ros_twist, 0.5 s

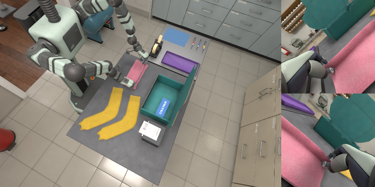R 554 -57 19, 22 16 -96, 98 -8 21, 0, tips 13 33 104, 14 47 105, 6 38 53, -8 36 47. L 566 173 20, 19 -19 -96, -97 8 -21, 0, tips 13 -34 104, 14 -47 105, 5 -38 53, -8 -36 47. Base. Camera 748 -533 929, -11 43 -89, 94 35 5

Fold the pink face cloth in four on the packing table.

right_twist: {linear: {x: 0.002, y: 0.000, z: 0.001}, angular: {x: 0.00, y: -0.20, z: 0.00}}
right_gripper: {position: 0.000}
right_thumb: {thumb_x: 0.000, thumb_y: 0.000, thumb_z: 0.000}
right_index: {index_x: 0.000, index_y: 0.000, index_z: 0.000}
right_middle: {middle_x: 0.000, middle_y: 0.000, middle_z: 0.000}
right_ring: {ring_x: 0.000, ring_y: 0.000, ring_z: 0.000}
left_twist: {linear: {x: 0.003, y: -0.003, z: 0.002}, angular: {x: -0.02, y: -0.21, z: 0.00}}
left_gripper: {position: 0.000}
left_thumb: {thumb_x: 0.000, thumb_y: 0.000, thumb_z: 0.000}
left_index: {index_x: 0.000, index_y: 0.000, index_z: 0.000}
left_middle: {middle_x: 0.000, middle_y: 0.000, middle_z: 0.000}
left_ring: {ring_x: 0.000, ring_y: 0.000, ring_z: 0.000}
cmd_vel: {linear: {x: 0.000, y: 0.000}, angular: {z: 0.000}}
